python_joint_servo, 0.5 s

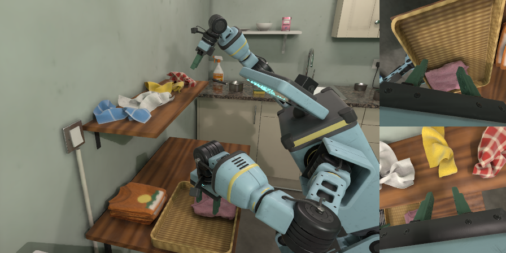R joints 165 7 -75 35 84 -108 29, 618 -146 1302, 49 1 -87, 0 -100 -1, 40. L joints 142 76 -94 113 106 -92 100, 451 363 932, 5 -19 -98, 87 -48 13, 62. Torso joints 308. Base. Camera 321 1062 1491, 24 -90 -37, -97 -26 -1
right.servo_j([2.871, 0.115, -1.309, 0.608, 1.458, -1.892, 0.503])
right.gripper.move(0.040)
left.servo_j([2.472, 1.319, -1.642, 1.980, 1.855, -1.599, 1.745])
left.gripper.move(0.062)
torso.move(0.308)
base.move(0.000, 0.000, 0.000)

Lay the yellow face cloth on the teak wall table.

right.servo_j([2.809, 0.168, -1.302, 0.737, 1.442, -1.850, 0.569])
right.gripper.move(0.036)
